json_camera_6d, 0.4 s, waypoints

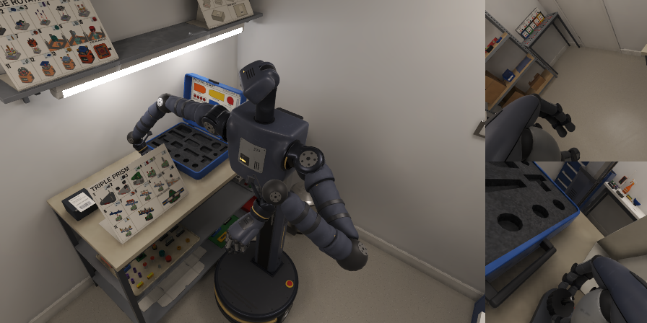R -486 43 1747, -3 77 63, 91 28 -30, 32, tips 14 22 124, 24 69 125, 5 68 125, -9 40 60, -21 40 55. L -10 260 950, -2 77 64, 86 -32 40, 21, tips 15 -29 125, 24 -65 125, 7 -65 125, -10 -41 66, -21 -39 60. Base. Camera 1192, 2 -77 -64
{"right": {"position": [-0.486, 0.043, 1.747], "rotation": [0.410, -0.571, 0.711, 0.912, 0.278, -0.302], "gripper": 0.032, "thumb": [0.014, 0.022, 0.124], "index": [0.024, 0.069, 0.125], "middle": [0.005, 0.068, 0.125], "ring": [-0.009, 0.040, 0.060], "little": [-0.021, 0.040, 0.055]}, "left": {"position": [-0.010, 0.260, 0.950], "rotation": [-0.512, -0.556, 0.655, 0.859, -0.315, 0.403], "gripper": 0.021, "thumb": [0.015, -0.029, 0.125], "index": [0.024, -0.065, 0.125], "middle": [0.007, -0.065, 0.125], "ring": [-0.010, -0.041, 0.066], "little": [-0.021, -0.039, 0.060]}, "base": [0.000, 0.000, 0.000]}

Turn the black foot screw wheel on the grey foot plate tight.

{"right": {"position": [-0.484, 0.043, 1.747], "rotation": [0.950, -0.183, 0.253, 0.312, 0.610, -0.729], "gripper": 0.018, "thumb": [0.017, 0.034, 0.122], "index": [0.023, 0.064, 0.124], "middle": [0.006, 0.064, 0.123], "ring": [-0.010, 0.041, 0.057], "little": [-0.021, 0.041, 0.051]}, "left": {"position": [-0.010, 0.261, 0.950], "rotation": [-0.512, -0.556, 0.655, 0.859, -0.315, 0.404], "gripper": 0.022, "thumb": [0.015, -0.028, 0.125], "index": [0.024, -0.066, 0.126], "middle": [0.007, -0.065, 0.125], "ring": [-0.010, -0.041, 0.066], "little": [-0.022, -0.039, 0.059]}, "base": [0.000, 0.000, 0.000]}
